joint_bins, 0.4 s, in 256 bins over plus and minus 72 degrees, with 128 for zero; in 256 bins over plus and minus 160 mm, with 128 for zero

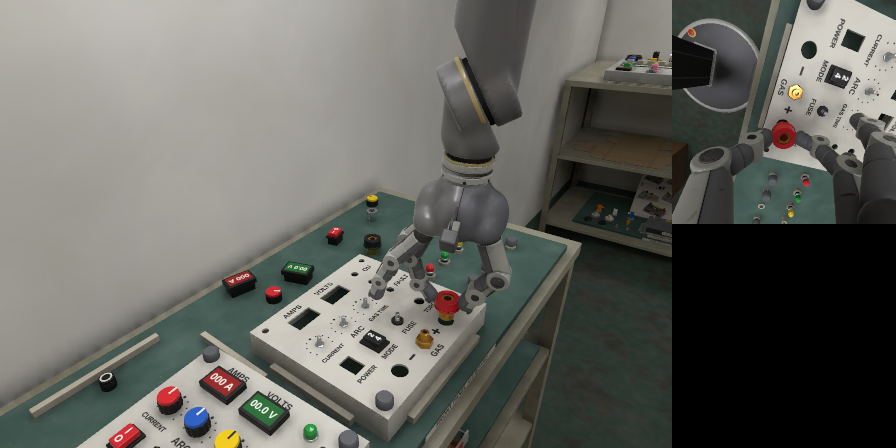R joints -20 35 -16 138 59 12 -74, 416 30 104, 5 1 -100, 96 28 5, 27, tips 0 -26 175, 30 94 176, 0 24 178, -30 95 176. Torso joints 939. Base. Camera 179 510 501, 60 -65 -48, -75 -66 -5

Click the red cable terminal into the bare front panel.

129 128 128 128 128 128 128 20 128 128 128 128 128 128 128 128 128 128 128 128 128 128 128 128
